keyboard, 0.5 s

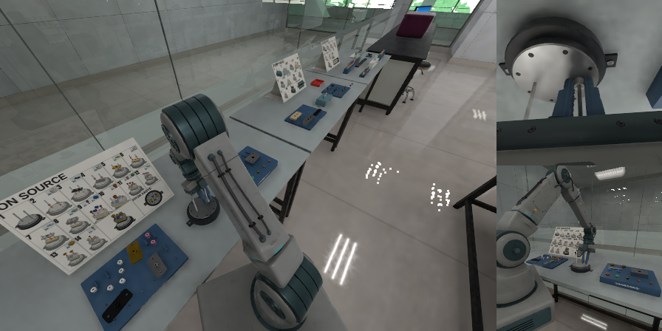R -175 644 441, 29 93 -23, 62 0 79, 13. Base. Camera 697, 0 71 70, 100 0 0

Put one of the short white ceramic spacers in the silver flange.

> f3 z15
